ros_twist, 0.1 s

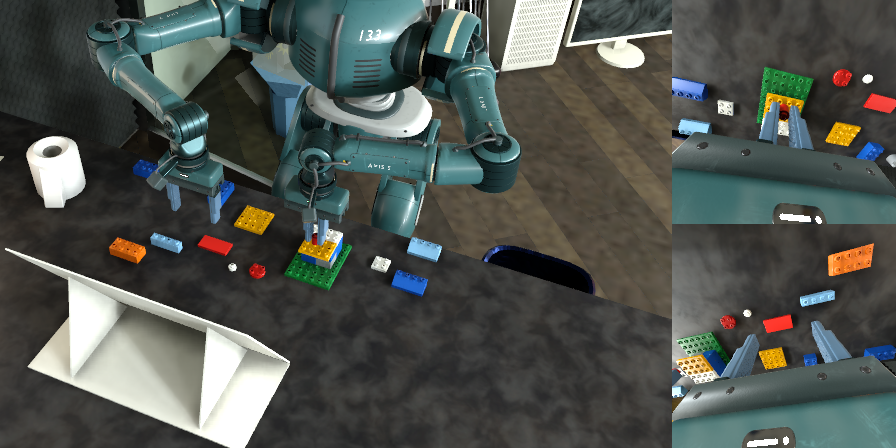R 462 -154 121, 0 0 -100, 1 -100 0, 75. L 416 79 103, 1 1 -100, 1 -100 -1, 14. Base. Camera 1390 462 1169, -67 -24 -70, -37 93 4

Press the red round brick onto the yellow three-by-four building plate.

right_twist: {linear: {x: 0.000, y: 0.000, z: 0.000}, angular: {x: 0.00, y: 0.00, z: 0.00}}
right_gripper: {position: 0.075}
left_twist: {linear: {x: -0.013, y: -0.068, z: -0.056}, angular: {x: 0.00, y: 0.00, z: 0.00}}
left_gripper: {position: 0.000}
cmd_vel: {linear: {x: 0.000, y: 0.000}, angular: {z: 0.00}}
